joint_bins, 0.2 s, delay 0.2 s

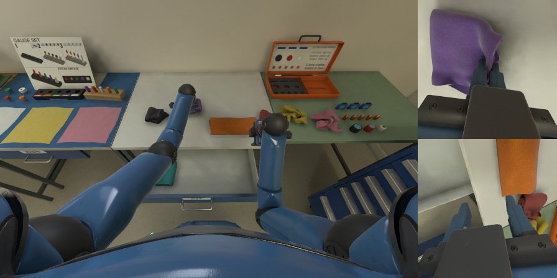R joints -1 10 129 0 -114 -89, 508 -209 911, 42 0 -91, 91 0 42, 59. L joints -11 45 53 -6 -77 -73, 756 105 823, 38 3 -92, -92 -9 -38, 9. Torso joints 585. Base. Head 0 56. Camera 100 0 1499, 56 0 -83, 0 -100 0

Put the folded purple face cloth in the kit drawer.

128 128 128 128 128 128 159 127 120 143 126 125 128 12 128 128 128 128 128 128
